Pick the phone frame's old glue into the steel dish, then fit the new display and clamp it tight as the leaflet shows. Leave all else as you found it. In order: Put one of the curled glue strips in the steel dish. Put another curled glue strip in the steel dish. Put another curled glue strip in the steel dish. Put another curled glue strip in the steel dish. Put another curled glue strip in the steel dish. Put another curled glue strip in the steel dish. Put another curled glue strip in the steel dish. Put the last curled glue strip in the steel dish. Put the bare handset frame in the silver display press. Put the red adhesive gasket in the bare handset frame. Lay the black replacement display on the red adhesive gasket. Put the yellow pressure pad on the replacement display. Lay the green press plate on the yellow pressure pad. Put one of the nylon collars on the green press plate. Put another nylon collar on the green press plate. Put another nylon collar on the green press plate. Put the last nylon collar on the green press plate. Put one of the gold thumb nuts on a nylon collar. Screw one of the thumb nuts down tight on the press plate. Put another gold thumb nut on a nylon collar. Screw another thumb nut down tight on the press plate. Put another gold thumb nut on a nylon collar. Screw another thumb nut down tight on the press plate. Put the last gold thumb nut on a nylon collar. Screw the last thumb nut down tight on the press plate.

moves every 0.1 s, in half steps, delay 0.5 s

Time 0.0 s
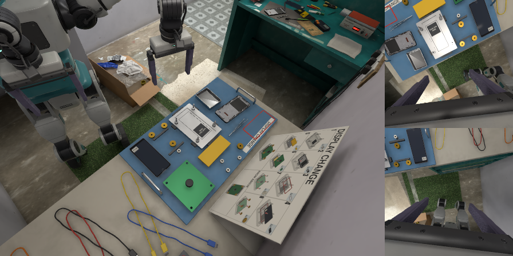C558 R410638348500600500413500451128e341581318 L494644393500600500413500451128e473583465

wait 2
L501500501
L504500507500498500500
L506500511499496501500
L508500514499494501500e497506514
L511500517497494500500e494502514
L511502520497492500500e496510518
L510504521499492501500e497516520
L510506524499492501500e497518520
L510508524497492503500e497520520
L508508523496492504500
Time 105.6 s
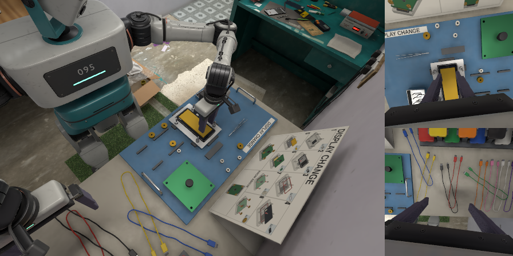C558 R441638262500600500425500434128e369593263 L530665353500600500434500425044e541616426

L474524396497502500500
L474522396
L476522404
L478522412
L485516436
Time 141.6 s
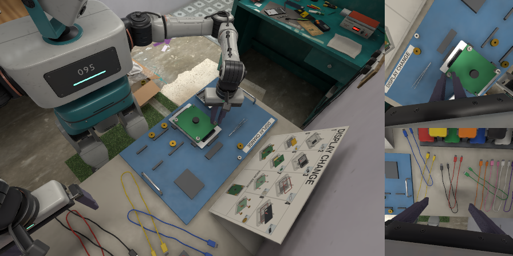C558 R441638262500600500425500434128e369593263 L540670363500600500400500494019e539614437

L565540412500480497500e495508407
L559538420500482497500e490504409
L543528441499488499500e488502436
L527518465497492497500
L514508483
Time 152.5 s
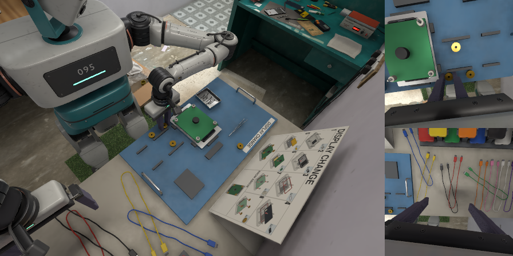C558 R441639262500600500425500434128e369593263 L488682360500600500433500426024e541619414

L525470506500416500500
L531488509500400500500e501484535
L534498509500392500500
L531500509500394500500
L528502509500404500500
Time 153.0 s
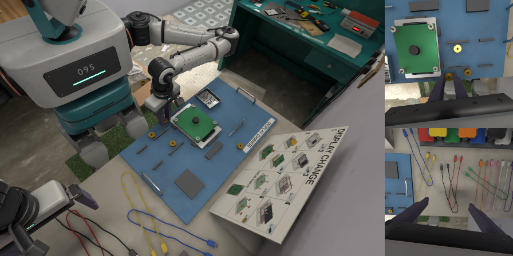C558 R441638262500600500425500434128e369593263 L489671361500600500443500418024e541614414

L521504504500430500500
L513506502500458500500
L507506501499480499500
hold
L499500501500500500500
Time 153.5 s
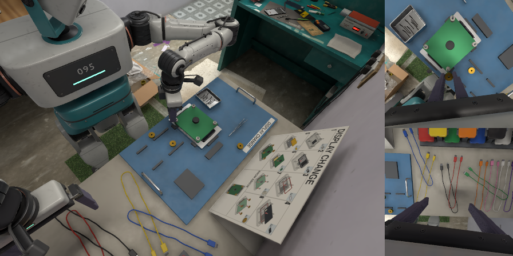C558 R441638262500600500425500434128e369592263 L497668363500600500531500405024e541610422

hold
hold
hold
hold
L500500497
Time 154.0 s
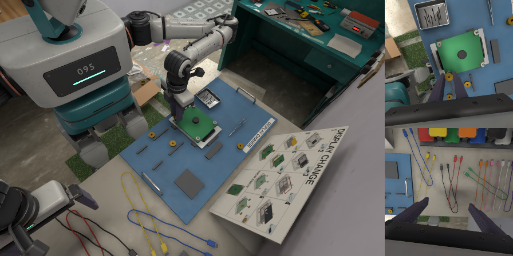C558 R441639262500600500425500434128e369593263 L501669364501600500564499423024e541611426

L500502497
L500508500
L499512501
L500512500
L500508500
L500504500
hold
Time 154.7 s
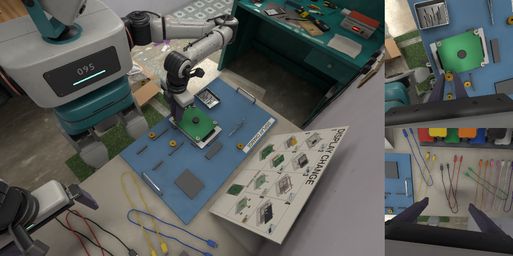C558 R441639262500600500425500434128e369592263 L500669363500600500564500423024e541611426

hold
L500502500500550500500
L500502500500600500500e499498504
L500502500500616500500
L501502499500618500500
L501502499500620500500
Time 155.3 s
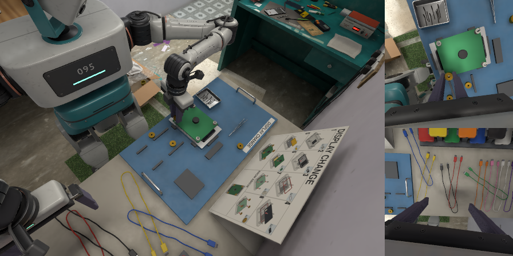C558 R441638262500600500425500434128e369592263 L500671363500600500564500423023e541612426

L501502499500618500500
L501502499500618500500e501500501
L501502499500618500500
L501502499500618500500
L501502499500618500500
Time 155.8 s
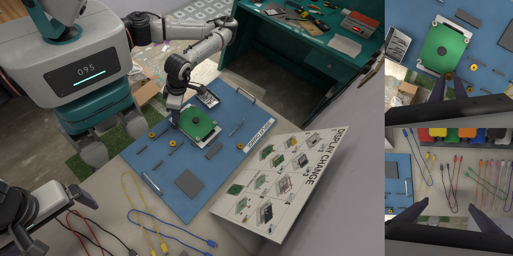C558 R441638262500600500425500434128e369593264 L500671363500600500476500403023e541612426

L501502499499620499500
L500502497499620499500e501498501
L500502497500618500500
L500502497500618500500
L499502499499618499500
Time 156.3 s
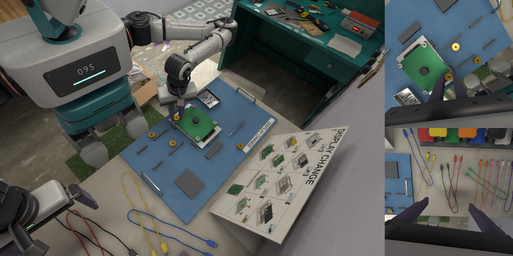C558 R441638262500600500425500434128e369593263 L500671364500600500402500479023e541613426

L499502499500618500500
L499502499500618500500
L499502499500618500500e501500501
L499502499500620500500
L500502500500620500500
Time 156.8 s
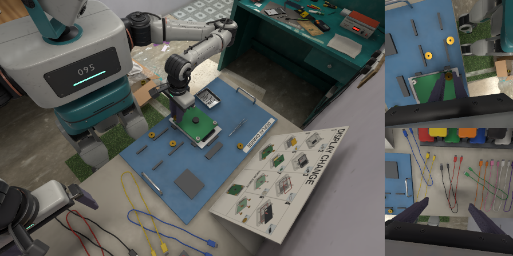C558 R441638262500600500425500434128e369593264 L500671364500600500439500579023e541614426

L500502500500618500500
L500502500500618500500e499500499
L500502500500618500500
L500502500500618500500
L500502500500618500500
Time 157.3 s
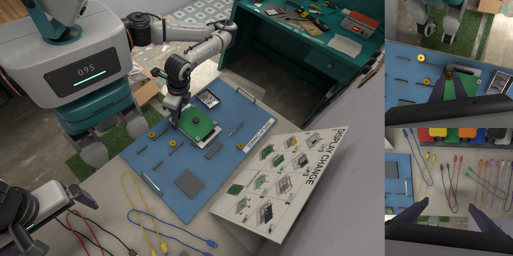C558 R441639262500600500425500434128e369593264 L500671363500600500545500589023e541615425

L500502500500610500510
L500502500500570500508
L500502500500526500500
hold
hold
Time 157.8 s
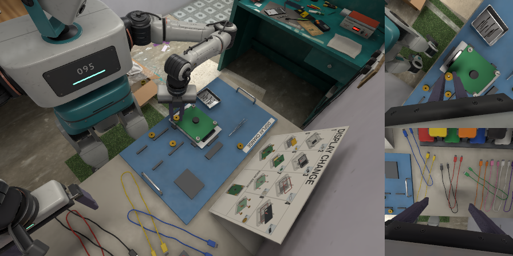C558 R441639262500600500425500434128e369592263 L500671363500600500600500498023e541616425

hold
hold
hold
L501500501500450500500e500492503
L500500500500400500500
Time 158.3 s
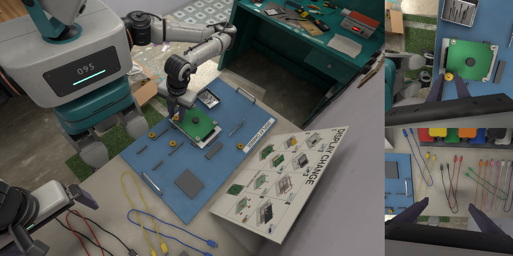C558 R441638262500600500425500434128e369592263 L500672363500600500590500457031e541617425

L500498500500382500500
L500498500500382500500
L500500500500382500500
L500502500500382500500e501492504
L500500500500382500500
L500498500500382500500
L500500500500382500500
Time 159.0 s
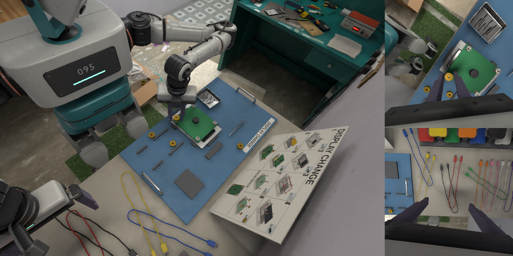C558 R441638262500600500425500434128e369593263 L500672363500600500599500515031e541616425

L500502500500382500500
L500500500500382500500e500494500
L500500500500382500500
L500500500500382500500
L500500500500382500500
